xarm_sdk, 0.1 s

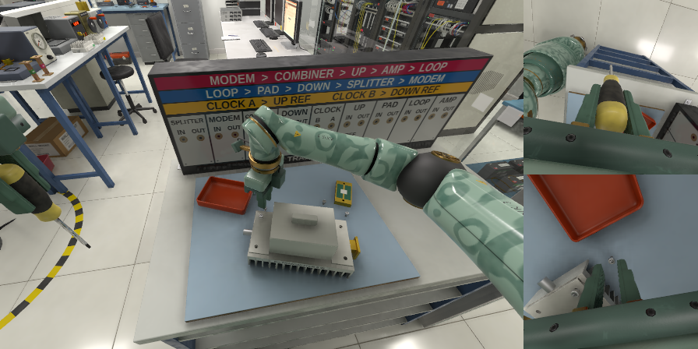R 508 -61 61, -1 0 -100, 82 -58 0, 20. L 394 291 264, 0 0 -100, 100 4 0, 29. Base. Head -7 44. Camera 162 -10 492, 71 -9 -70, -12 -99 0
right.set_servo_cartesian([508.0, -60.7, 60.6, -179.7, 0.3, 54.9])
right.set_gripper_position(151)
left.set_servo_cartesian([393.9, 290.7, 264.5, -179.7, 0.1, 92.1])
left.set_gripper_position(222)
base.move(0.0, 0.0, 0.0)
head.move(-7.1, 44.1)

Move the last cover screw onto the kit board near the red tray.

right.set_servo_cartesian([502.4, -59.1, 80.7, -179.7, 0.2, 61.7])
left.set_servo_cartesian([393.9, 290.5, 264.8, -179.7, 0.1, 92.1])
left.set_gripper_position(0)
base.move(0.0, -0.2, 0.0)
